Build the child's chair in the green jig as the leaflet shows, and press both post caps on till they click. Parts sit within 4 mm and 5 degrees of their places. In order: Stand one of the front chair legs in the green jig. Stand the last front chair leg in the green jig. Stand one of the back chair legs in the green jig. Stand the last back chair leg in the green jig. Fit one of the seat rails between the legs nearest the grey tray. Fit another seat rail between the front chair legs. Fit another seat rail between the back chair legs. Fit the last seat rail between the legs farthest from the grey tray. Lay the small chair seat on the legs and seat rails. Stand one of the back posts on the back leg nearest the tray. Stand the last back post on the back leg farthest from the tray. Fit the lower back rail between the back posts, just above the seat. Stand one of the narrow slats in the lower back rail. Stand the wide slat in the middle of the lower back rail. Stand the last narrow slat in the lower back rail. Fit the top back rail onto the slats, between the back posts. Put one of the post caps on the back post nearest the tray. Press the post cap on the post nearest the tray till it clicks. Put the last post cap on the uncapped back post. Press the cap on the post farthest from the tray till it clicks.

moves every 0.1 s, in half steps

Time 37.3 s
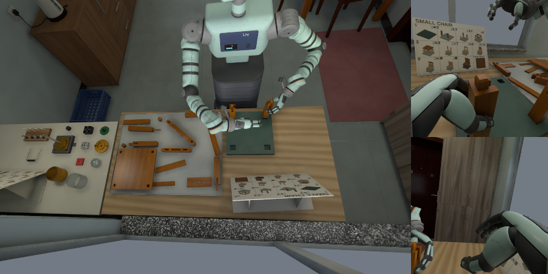C567 R529735361559567545579461453047t513509604i517569605m503569605e450738411 L556771397423564505504496600026t510483604i513445605m503445605e633752478

L490496499503496490500
L494496499503498492500
L496494499501498494500
L498496502501498496500
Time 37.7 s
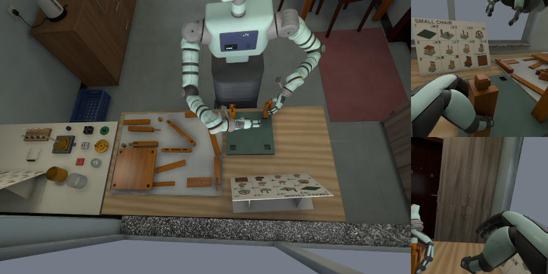C567 R529735361559567545579461453047t513509604i517569605m503569605e450738411 L555771396427568505501494600026t510483604i513445605m503445605e631753476

L498496502500500498500
L498496502i503524490m500511496
hold
Lt506466488i502523490
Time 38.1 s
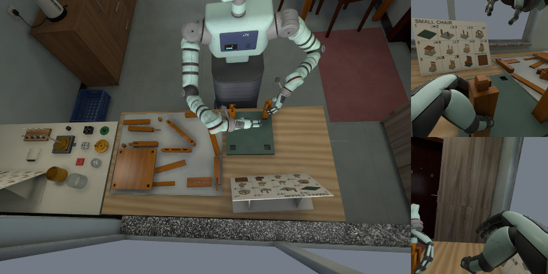C567 R529735361559567545579461453047t513509604i517569605m503569605e450738411 L555771396428569505501494600026t510484604i519446605m503444605e631753475

L499500504498502500500i498518493
L499502504496506499500
L500500502496506499500t506466488i500521492
L500500502498504500500i498520492
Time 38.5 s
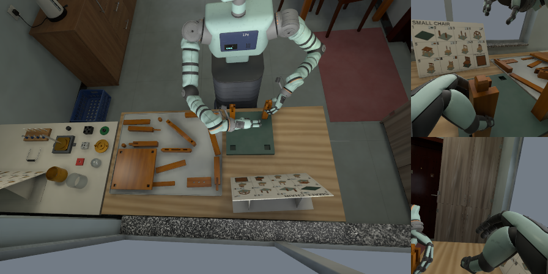C567 R529735361559567545579461453047t513509604i517569605m503569605e450738411 L555772396428569506504496600026t510483604i519446606m503444605e632752476

L498504502498502500500
L498506502
L498506504t506466488i500521491
L499506504
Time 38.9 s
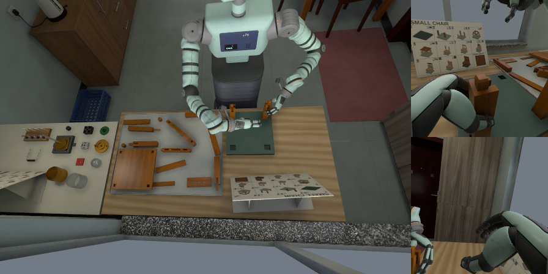C567 R529735361559567545579461453047t513509604i517569605m503569605e450738411 L555773396428569506505497600026t511483604i517445606m502444605e632753476

L500506502
L498508502
L498496502
hold
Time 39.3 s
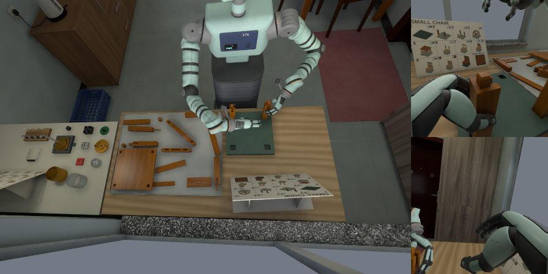C567 R529735361559567545579461453047t513509604i517569605m503569605e450738411 L555774396428569506505497600026t514483605i519445606m503444605e632753476

hold
hold
hold
hold
L500490502
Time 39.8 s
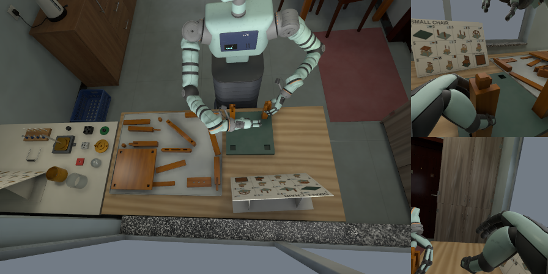C567 R529735361559567545579461453047t513509604i517569605m503569605e450738411 L555774396428569506505497600026t513483605i519445606m503444605e632753476

L500486502
L498488502
hold
Lt502467488i498520492
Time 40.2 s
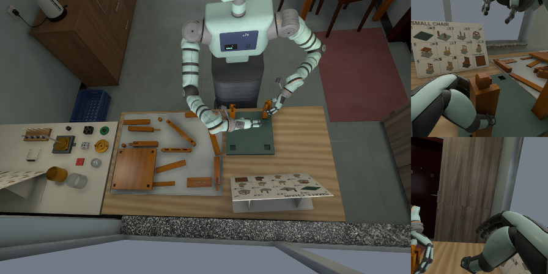C567 R529735361559567545579461453047t513509604i517569605m503569605e450738411 L555772396428569506505497600026t513483605i519445606m503444605e632752476

hold
hold
L502498502500500498500
L504498501501500496500
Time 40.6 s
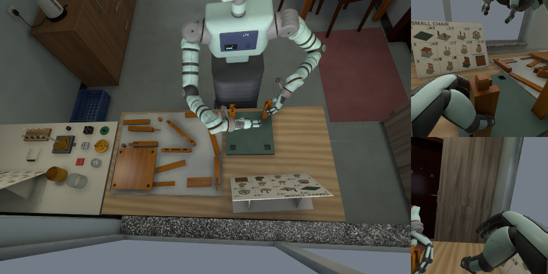C567 R529735361559567545579461453047t513509604i517569605m503569605e450738411 L555772396428569506505497600026t512483604i521446606m503444606e632752476

L502500500501500496500
L500504502
L498506502
L498508502
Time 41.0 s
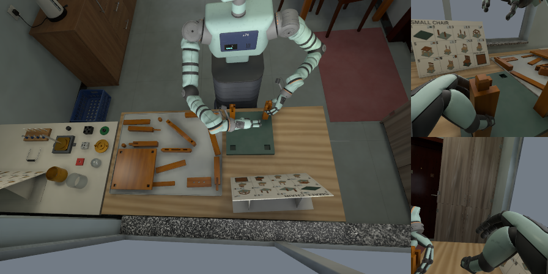C567 R529735361559567545579461453047t513509604i517569605m503569605e450738411 L556774396429571506505496600026t512483604i521446606m503444606e632752476

L500508502t505467488m501513495
L498496502
L498494502
hold
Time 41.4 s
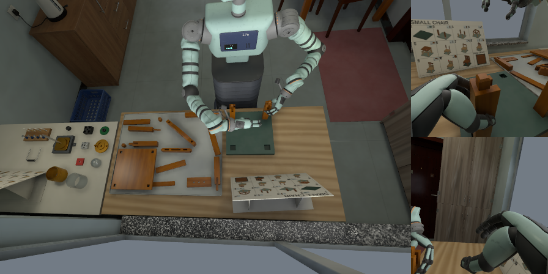C567 R529736361559567545579461453047t513509604i517569605m503569605e450738411 L555774396429571506505496600026t513483604i521446606m503444606e632752475

hold
hold
hold
L500492502
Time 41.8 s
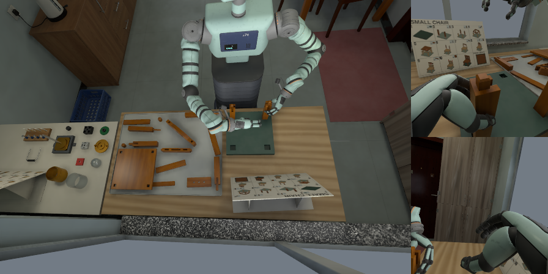C567 R529735361559567545579461453047t513509604i517569605m503569605e450738411 L555774396429571506505496600026t513483604i521446606m503444606e632752475

L500486502
hold
hold
hold
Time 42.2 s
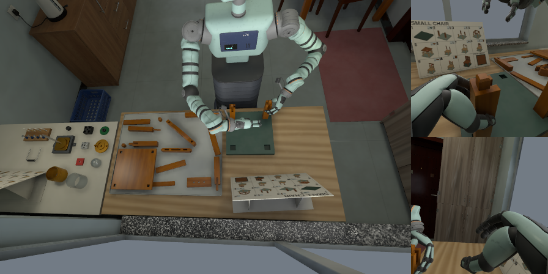C567 R529735361559567545579461453047t513509604i517569605m503569605e450738411 L556773396429571506505496600026t513483604i521446606m503444606e633752475

L498496502502498500500t504466488i496521492
L498496502504496499500
L498496502504496499500
L500496502504496499500
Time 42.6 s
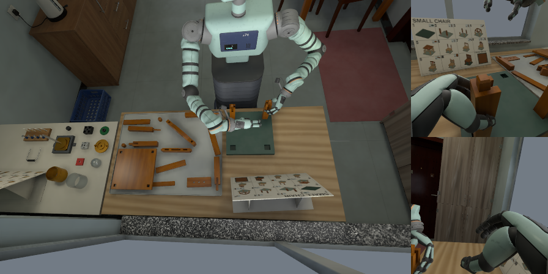C567 R529735361559567545579461453047t513509604i517569605m503569605e450738411 L556773396430571506502494600026t513484605i523447606m503444606e632752475

L500500502502496498500
L498504502t506466487i494520491
L498506504
L499506504
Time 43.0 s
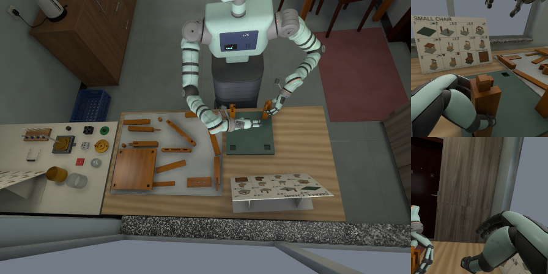C567 R529735361559567545579461453047t513509604i517569605m503569605e450738411 L556774396430571506501493600026t514484605i524447605m503444606e632753475

L500506502
L498506502
L498496502
Li492521491
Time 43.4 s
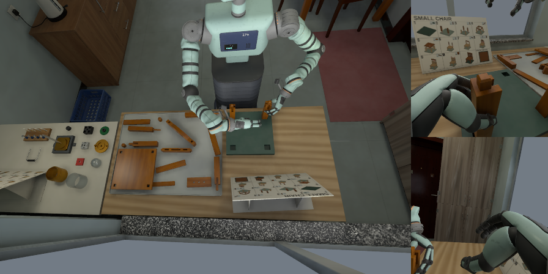C567 R529736361559567545579461453047t513509604i517569605m503569605e450738411 L556774396430571506501493600026t515484605i525447605m503444606e632753475

hold
hold
hold
hold
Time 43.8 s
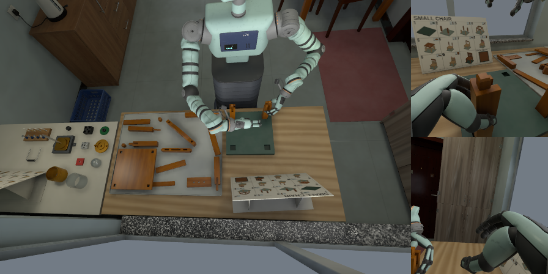C567 R529735361559567545579461453047t513509604i517569605m503569605e450738411 L556774396430571506501493600026t515484605i522446606m503444606e632753475

L500492502
L498486502
L498488502
hold
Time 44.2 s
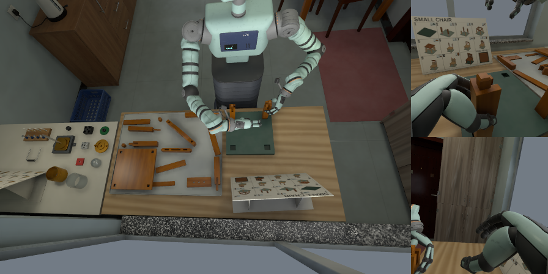C567 R529735361559567545579461453047t513509604i517569605m503569605e450738411 L556773396430571506501493600026t515484605i522446606m503444606e632753475

Li494522490
hold
hold
L500496502500502498500i490522489
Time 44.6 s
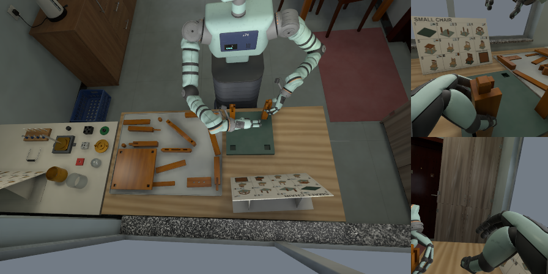C567 R529735361559567545579461453047t513509604i517569605m503569605e450738411 L556773396430571506501493600026t514485605i527449605m504444606e632753475

L502496502499504496500
L500500502
L498504502t506465487i496521490
L500506502
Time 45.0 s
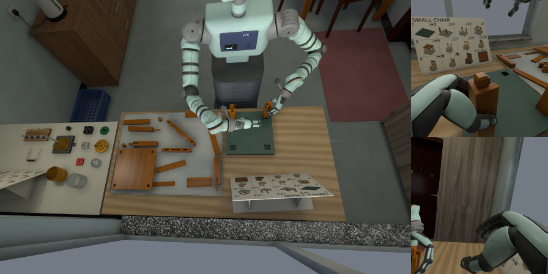C567 R529735361559567545579461453047t513509604i517569605m503569605e450738411 L556774396431572506503493600025t517485605i515446605m503447605e632752474

L500508502t504465487i499521491
L498508502t501464487i503519493m501508496
L499494504t498465488
hold
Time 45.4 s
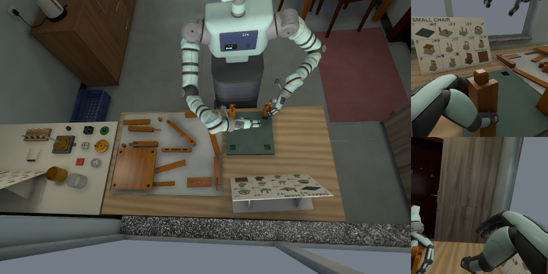C567 R529736361559567545579461453047t513509604i517569605m503569605e450738411 L556774396431572506503494600025t519484604i516445605m503447604e632752474

L500496502t497466488i501521492
Lt497466488i500522491
hold
hold
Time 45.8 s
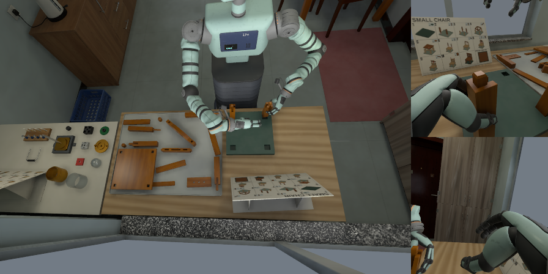C567 R529735361559567545579461453047t513509604i517569605m503569605e450738411 L556774396431572506503494600025t516484605i513446605m503446605e633752474

L498498502498504500500
L498494502494508499500t498466488i504521492m501510496
L498492502490512501500
L498490502488514500500t497466487
